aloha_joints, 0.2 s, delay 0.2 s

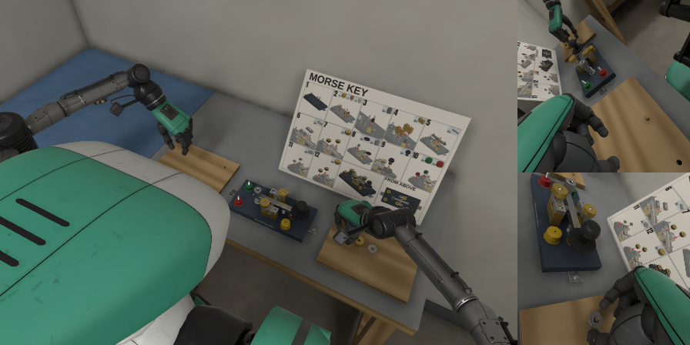R joints 92 68 -104 110 85 -37 -4, 484 -201 40, 1 0 -100, 69 72 0, 17, tips 16 25 125, 15 69 126, 7 43 74, -10 40 66, -21 39 59. L joints 86 61 -86 77 123 -79 -83, 501 301 93, 0 0 -100, 6 100 0, 15, tips 15 -25 124, 15 -68 126, 6 -43 74, -10 -40 66, -21 -39 59. Torso joints 280. Base. Camera -45 -220 849, 58 28 -77, 44 -90 1
[1.510, 1.068, -1.508, 1.341, 2.155, -1.380, -1.448, 0.16, 0.015, -0.025, 0.124, 0.015, -0.068, 0.126, 0.006, -0.043, 0.074, -0.010, -0.040, 0.066, -0.021, -0.039, 0.059, 1.607, 1.184, -1.817, 1.920, 1.485, -0.654, -0.071, 0.17, 0.016, 0.025, 0.125, 0.015, 0.069, 0.126, 0.007, 0.043, 0.074, -0.010, 0.040, 0.066, -0.021, 0.039, 0.059, 0.280, 0.000, 0.000, 0.000]

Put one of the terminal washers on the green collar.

[1.510, 1.067, -1.508, 1.341, 2.155, -1.380, -1.448, 0.16, 0.015, -0.025, 0.124, 0.015, -0.068, 0.126, 0.006, -0.043, 0.074, -0.010, -0.040, 0.065, -0.021, -0.039, 0.059, 1.594, 1.179, -1.821, 1.915, 1.474, -0.641, -0.068, 0.17, 0.015, 0.024, 0.125, 0.015, 0.069, 0.126, 0.006, 0.043, 0.074, -0.010, 0.040, 0.066, -0.021, 0.039, 0.059, 0.280, 0.000, 0.000, 0.000]
